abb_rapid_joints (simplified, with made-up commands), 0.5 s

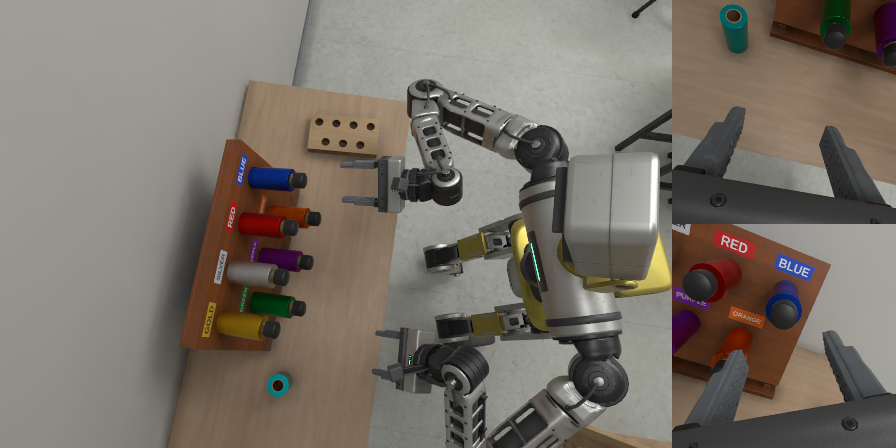R joints 55 46 -50 144 7 -111 34, 452 -222 312, 91 -26 -31, -7 -85 52, 64. L joints 64 37 -39 130 60 -111 54, 429 137 285, 57 -16 -81, -23 -97 3, 64. Torso joints 408. Base. Camera 511 85 1228, -2 -23 -97, -99 12 0
T_ROB_R: MoveAbsJ [55.3,45.8,-49.6,143.9,6.8,-110.8,34.2], v10, fine, tool0;
T_ROB_R: g_MoveTo 64.4;
T_ROB_L: MoveAbsJ [64.1,36.7,-38.8,130.5,59.5,-111.3,54.4], v10, fine, tool0;
T_ROB_L: g_MoveTo 64.2;
Set_torso [408.5];
Set_base [0.0,0.0,0.0];

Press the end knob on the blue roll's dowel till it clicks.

Stop;
